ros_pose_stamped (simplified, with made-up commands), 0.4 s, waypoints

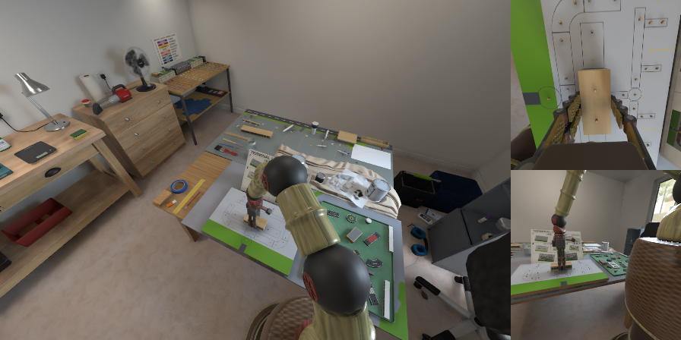R 555 261 75, -1 -1 -100, 94 -33 0, 55. Base. Camera 58 205 1051, 67 8 -74, 12 -99 0
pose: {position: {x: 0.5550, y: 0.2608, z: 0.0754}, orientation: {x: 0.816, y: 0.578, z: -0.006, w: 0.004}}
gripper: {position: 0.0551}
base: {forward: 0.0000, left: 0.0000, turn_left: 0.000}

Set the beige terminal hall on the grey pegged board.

pose: {position: {x: 0.5551, y: 0.2614, z: 0.0703}, orientation: {x: 0.816, y: 0.579, z: -0.006, w: 0.004}}
gripper: {position: 0.0463}
base: {forward: 0.0002, left: 0.0002, turn_left: 0.000}
